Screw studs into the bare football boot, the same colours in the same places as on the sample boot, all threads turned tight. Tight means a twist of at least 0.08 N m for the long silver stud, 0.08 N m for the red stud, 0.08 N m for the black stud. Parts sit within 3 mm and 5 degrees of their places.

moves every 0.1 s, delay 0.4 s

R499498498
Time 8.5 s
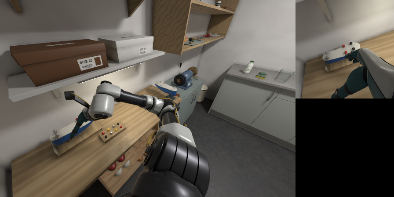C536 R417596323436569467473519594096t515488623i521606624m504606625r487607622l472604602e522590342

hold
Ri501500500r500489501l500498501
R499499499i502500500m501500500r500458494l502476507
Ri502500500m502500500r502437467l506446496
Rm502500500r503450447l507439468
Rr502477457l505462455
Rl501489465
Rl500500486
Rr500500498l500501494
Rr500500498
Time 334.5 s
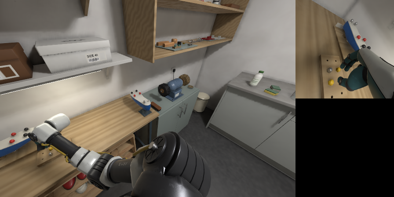C536 R359643325491600503400491496022t515528625i523565625m507565625r490540566l478539559e453614286

hold
hold
R501505496500495500500
R501510494500491500500
R501512495500493500500
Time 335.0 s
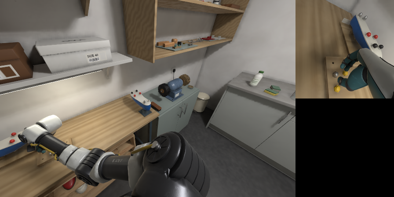C536 R356647323499600500400499496022t515528625i523565625m507565625r490540566l478539559e448609287

R501511497501497500500
R501512498
R501511498
R501506498
hold
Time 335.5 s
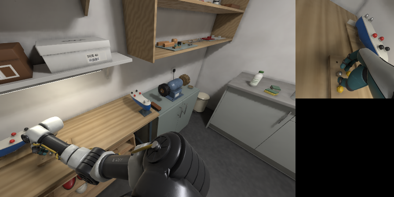C536 R356652322499600500401499487022t515528625i523565625m507565625r490540566l478539559e449609287

hold
Rt500506500i500496500m500495500
hold
Ri500496500m500495500
Rt500507499i500496500m500495500
Rt500507499i500501500m500499500
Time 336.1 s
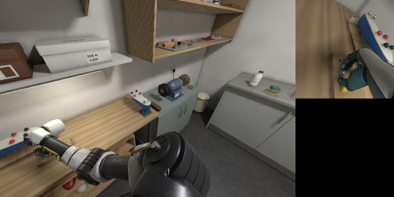C536 R356656322499600500401499487022t515529625i523565625m507565625r490540566l478539559e448609287

Rt500504499i500499500m500498499
Rt501507498i500497499m499497498r500500499l501500499
Rt501511496i499494498m499494497r500500497l501500497
R501499499t501512496i499494498m499494497
R500496499t501512496i499494498r500500497l501500497
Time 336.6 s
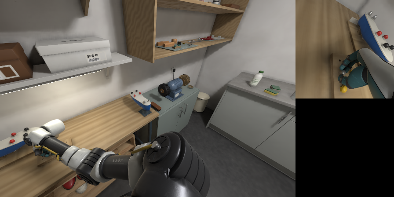C536 R356655322499600500401500487013t515533625i524562626m507561626r490540566l478539559e448609288

R500493499i499493498r500500497l501500498
R500490498t501511497l500500498
R502482500r500500497l500500498
R504471502
R510465511500501500500r500500497l500501498
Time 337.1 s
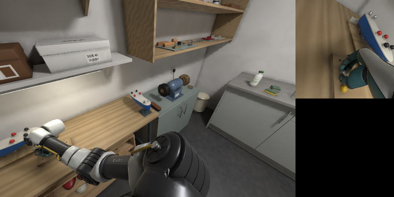C536 R356655322500600500401500487010t515535624i524561625m506559625r491540562l479539556e449609287

R518469521500503500500
R525474531500504500500
R529477536499504500500m501496499r499501499l500501499
R531477538499504500500
R531479538500504500500
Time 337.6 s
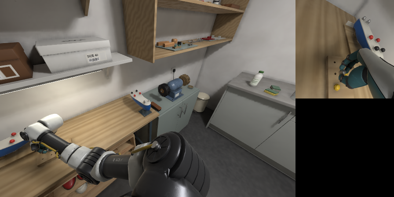C536 R359644325499600500401499488010t515535624i524561625m506559624r491540558l479540553e450609290

R532478539500504500500r500502499l500501499
R532479538500504499500
R532479540500505499500
R532479540500505500500
R532478540500505500500
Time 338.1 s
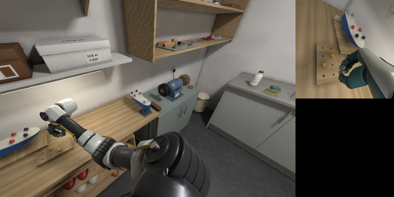C536 R373633344499600500400499495010t515535624i524561625m507559625r490541557l478541552e459611304

R532479539500505500500
R526482531
R514490515
hold
hold
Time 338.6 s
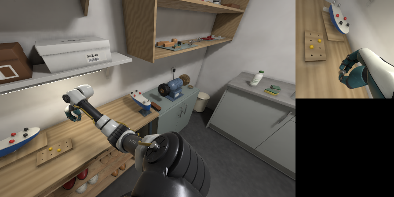C536 R390623364499600500400499504010t515535624i524561625m507559625r490542556l478542551e471607321

hold
hold
hold
B500500497
B501498488
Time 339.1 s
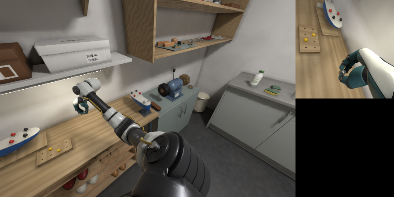C536 R395620370499600500400499506010t515535624i524561625m507559625r490542556l478542551e473605324

B503496475
Rt502511496i498492497r500501499 B505494462
B506492450
B506490439
B507489431
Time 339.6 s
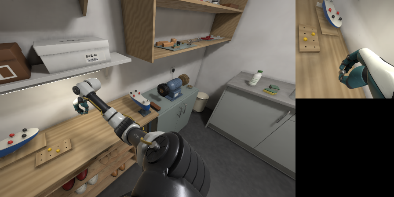C536 R395620371499600500400499506010t515535624i524561625m507559625r490542556l478542551e474605325

B508488425
B508487422
B508487421
B508488424
B507489427
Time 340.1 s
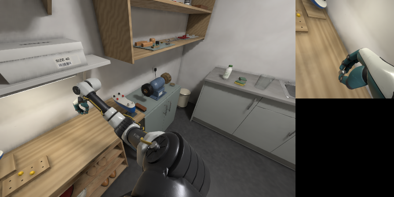C536 R395620371499600500400499506010t515535624i524560625m507559625r490543556l478542551e476605325

B506490434
B506491443
B505493455
B504495468
B502497481
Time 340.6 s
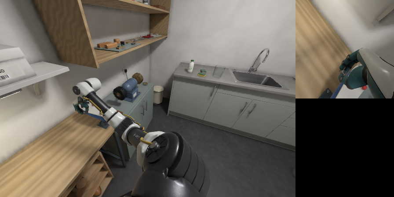C537 R395620370499600500400499506010t515535624i524560625m507559625r490543556l478542551e476605324

hold
hold
hold
hold
hold
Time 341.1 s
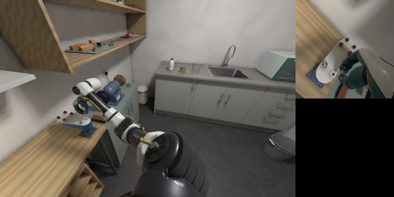C537 R395620370499600500400499506010t515535624i524560625m507559625r490543556l478542551e473605323

R500501497500493500500
R500504495500485500500t503513496i498491497m499495498
R500505494500481500500
R499505494500481500500t503514496
R499505494500481500500t502514496
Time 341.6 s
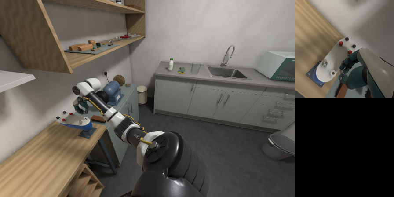C536 R395620370499600500400499505010t515535624i524560625m507559625r490543556l478542551e473605324

R499505494500481501500
R500506495500481500500
R500505496500483500500
R501504497500488500500
R501503498500493500500
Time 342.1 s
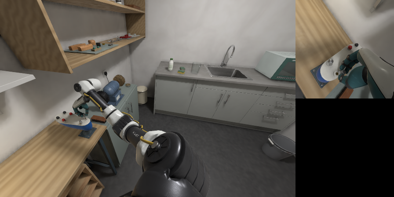C536 R394624368499600500404499472009t516535624i523561625m506558625r490543556l478542551e470600325

R501503499
R500501498500502500500
R500501498500518500500
R500501498500534500500t500515495m501497499
R500501498500545500500
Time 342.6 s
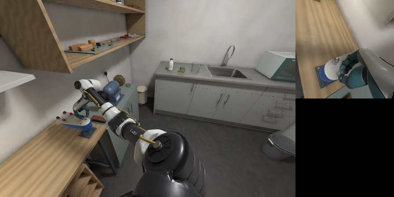C536 R394627367500600499412499452010t516534625i523560625m506557625r490543556l478542551e467596326

R500501498500550500500
R500501498500552500500
R500501498501553500500
R499500499501553500500t505515495
R500500499500552500500
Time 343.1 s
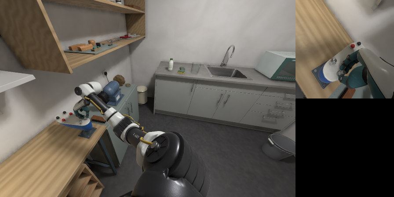C536 R394627368499600499400499497010t514534624i523559625m507558625r490543556l478542551e473609321

R500500499500553500500
R500500499501553499500
R499500499501553499500
R499500499501552499500
R500500499501552500500
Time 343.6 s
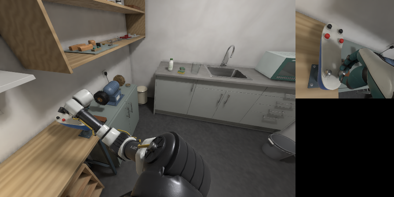C536 R394627368499600500436500577010t513534624i523559625m507558625r490543556l478542551e465616306

R500500499501552500500
R500500499501546500500
R500500499501536499500t506515495
R500500499500530500500
R500499499500527500500
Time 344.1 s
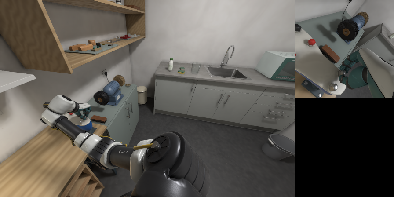C536 R394627368500600500522500597010t513534624i523559625m507558625r490543556l478542551e449603300

R501497499500518500500t507515496m499495498
R501495499501508500500
hold
hold
R501498499500499501500t504512496i499493498m500496498
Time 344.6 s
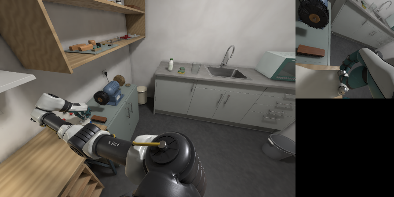C536 R394627368501600500572499569010t513535624i523559625m507559625r490543556l478542551e439584302

R501501499500498501500t501504499i500497499m500499499
R501501500500497500500t500499500i500501500m500501500
R500501500501494500500t500497500i500503500m500503500
R500501499500485500500t500495500i500505500m500505500
R501500499500475500500t500494499i500506500m500507500r500499502l500499501
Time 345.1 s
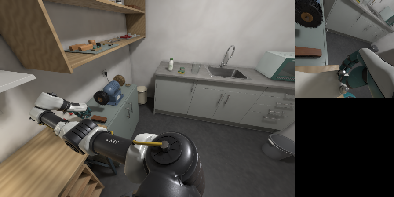C536 R394627367501600500574499568010t515535625i523560625m506558625r490543556l478542551e440585302

R501498499500469500500t500496499i500502500m500506500r500498506l501498505
R502498498501464500500m500503501r500499505l500498504
R501498498500456500500t501500500m500500501r500499503l501498504
R501499498500448500500m500499500r500498504l501498503
R501498499500445500500
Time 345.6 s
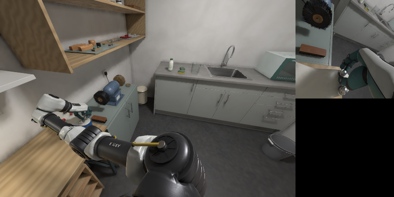C536 R394628368500600500554500584022t514528624i524566625m506565625r490542557l478541551e446598300

R501498499500444500500l500500502
R501498499500444501500r500500502
R500498499500444501500
R500498499500443501500r500501501l500501501
R500497499499443500500r500501501
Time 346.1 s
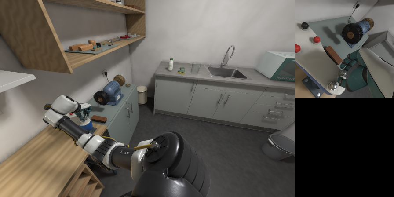C536 R394628368500600501473500596023t515528624i523565625m506566625r490539564l479538558e461614302

R501498499499443500500
R501498498499445500500
R501498499499446501500
R500496499498451501500
R501496499498462500500
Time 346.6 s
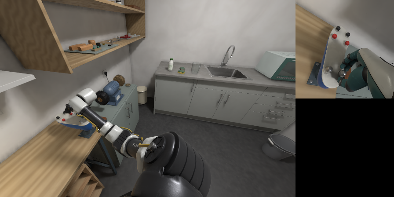C536 R394628368500600501404500529023t515528624i523565625m506566625r490540566l479539559e474612318

R501497498499471500500
R501498498500476500500
R501497499500477500500
R501497498500482500500
R501498497500490500500
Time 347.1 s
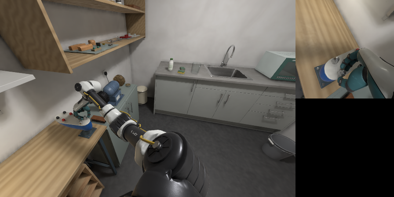C536 R394628367500600499413499450023t515528624i523565625m506566625r490540566l479539559e465595326

hold
hold
hold
hold
R501497497
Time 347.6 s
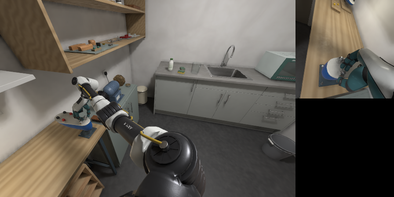C536 R394628368500600499432499427023t515528624i523565625m506566625r490540566l479539559e457582326

R502497496
hold
hold
hold
R502497498500501500500t500504500i500496500m500496500
R502497498500502500500m500495500
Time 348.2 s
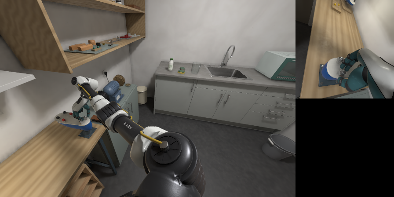C536 R394628367500600499431499427023t515528624i523565625m506566625r490540566l479539559e458583326

R502498498500503500500t500504500i500496500
R501498498500506500500t500504500i500496500m500495500
R501499498500514500500i500496500m500495500
R501498498501523500500t500499500i500495500m500498500
R501499498501528500500t500504499i500499499m500499499
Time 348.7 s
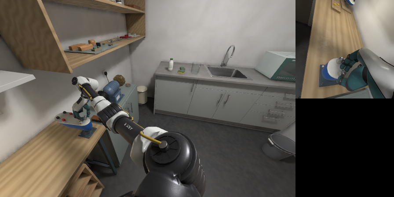C536 R394628367500600499430499428016t515531624i523562625m506562625r490540566l479539559e459585326

R501499498500532501500t501510497i499497498m500497498r500500497l500500498
R501499499500541501500t502516495i499496498m500494497l501500497
R501498498500550500500i499495498
R500498497500555500500t503513496i499493498m500494497r500500497l501501498
R499498497500555500500l500500498
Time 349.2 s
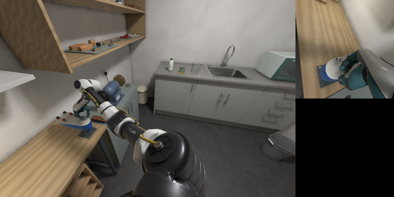C536 R394628367500600500410500456012t514532624i524559625m506559625r490540566l479539559e469600325

R499498498500555500500r499500497l500500498
R500498498500556500500i498493498r499500497l500500498
R500498498501557500500
R500498498501557499500r500501497l500501498
R500498498500557499500
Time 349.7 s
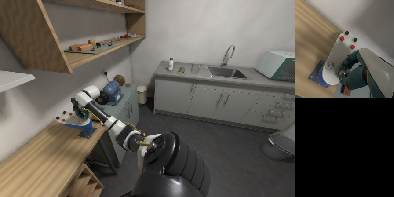C536 R394628367499600500409499542010t514534624i524559625m506559625r491540561l479540555e472615313

R500498499500557499500
R500498499500556498500r500501499l500501499
R500498499500552498500
R501498498500544499500
R501497498501535499500t503513496m499495498r500501499
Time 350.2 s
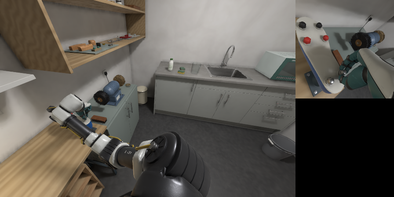C536 R394628367498600500486500599010t515534624i524559625m507558625r490541557l478541552e456611299

R501498499500530499500
R501498499500526499500t503509498i499495498m500497499r500501499l500500499
R502497498500517500500
Rt503511497
Rt502509497
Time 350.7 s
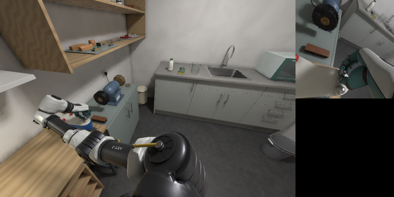C536 R394628367500600501560499580010t515534624i524559625m506558625r490542556l478542551e443592301

hold
hold
Rt501504499i500498499m500499499
R501498499500498500500t500500501i500501500m500501500
R501498499500497500500t500498500i500503500m500503500
